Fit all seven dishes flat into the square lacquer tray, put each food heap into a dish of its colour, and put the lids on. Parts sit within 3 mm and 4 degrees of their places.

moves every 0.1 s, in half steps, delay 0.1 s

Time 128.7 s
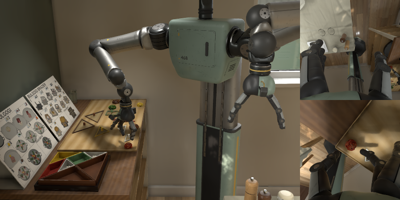C519 R464665610500600500434500575052t500464645i523602629m500534647r477601630e427565667 L577592478501600500403500523126t500576645i523426647m500426647r477426647e645512504

R504510502
R502506502
hold
hold
hold
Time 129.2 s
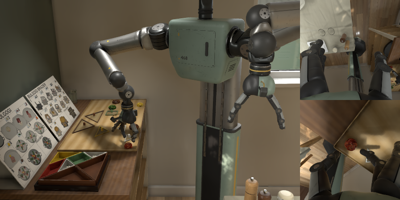C519 R465668611500600500433500574052t500464645i523602629m500534647r477601630e428567667 L577592478501600500403500523126t500576645i523426647m500426647r477426647e645512504

hold
hold
R500500500
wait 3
R498508504
R494520504
R494530504
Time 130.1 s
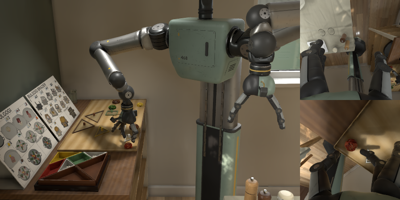C519 R465668611500600500433500574052t500464645i523602629m500534647r477601630e428567667 L577592478501600500403500523126t500576645i523426647m500426647r477426647e645512504

R498532504
R500528504
R502520500
R502512500
R500506502
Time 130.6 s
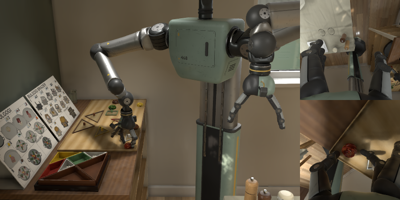C519 R464676611500600500433500574052t500464645i523602629m500534647r477601630e428570666 L577592478501600500403501523126t500576645i523426647m500426647r477426647e645512504

R500504502
hold
hold
hold
Rt500508500i500501499m500492500
hold
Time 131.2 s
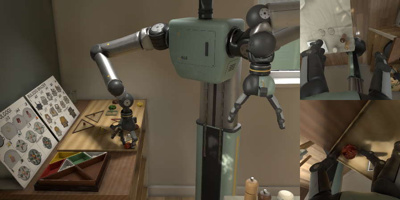C519 R464678611500600500433500574052t500464645i523602629m500534647r477601630e429571666 L577592478501600500403500523126t500576645i523426647m500426647r477426647e645512504

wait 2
Rt500503500
Rt500504500m500497499
Rt500504500m500496499
Rt500505500m500495499
Rm500494498
Rt500504499m500493498
